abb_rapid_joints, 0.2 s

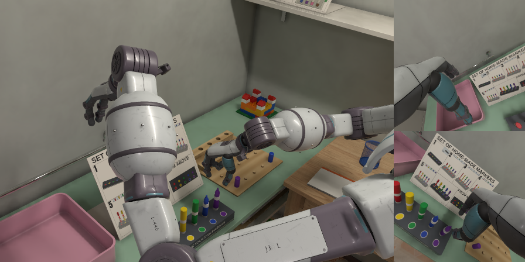R joints 58 34 -66 115 21 -84 65, 625 -18 173, 2 1 -100, 100 7 2, 28, tips 21 25 153, 22 92 155, 8 54 92. L joints 67 44 -28 103 47 -96 29, 752 315 467, 0 0 -100, -100 0 0, 119, tips 22 14 152, 30 -130 154, 6 -130 154. Torso joints 542. Base. Camera 22 889 1050, 52 -67 -54, -77 -64 6
T_ROB_R: MoveAbsJ [58.1,33.8,-66.2,115.3,20.9,-84.2,65.0], vmax, fine, tool0;
T_ROB_R: g_MoveTo 27.9;
T_ROB_R: Set_thumb [20.8,24.5,153.2];
T_ROB_R: Set_index [22.1,91.8,154.9];
T_ROB_R: Set_middle [8.1,53.9,92.1];
T_ROB_L: MoveAbsJ [66.9,43.9,-27.8,103.5,46.7,-96.3,29.4], vmax, fine, tool0;
T_ROB_L: g_MoveTo 119.0;
T_ROB_L: Set_thumb [21.5,13.6,151.9];
T_ROB_L: Set_index [29.9,-129.6,153.6];
T_ROB_L: Set_middle [5.8,-130.1,154.5];
Set_torso [541.8];
Set_base [0.0,0.0,0.0];

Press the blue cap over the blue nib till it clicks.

T_ROB_R: MoveAbsJ [56.8,38.6,-64.5,116.4,21.7,-82.9,65.6], vmax, fine, tool0;
T_ROB_R: g_MoveTo 28.3;
T_ROB_R: Set_thumb [20.9,24.2,153.2];
T_ROB_R: Set_index [21.4,92.2,154.7];
T_ROB_R: Set_middle [8.0,54.1,92.4];
T_ROB_L: MoveAbsJ [67.0,43.9,-27.9,103.5,46.6,-96.4,29.4], vmax, fine, tool0;
Set_base [0.1,0.0,0.0];
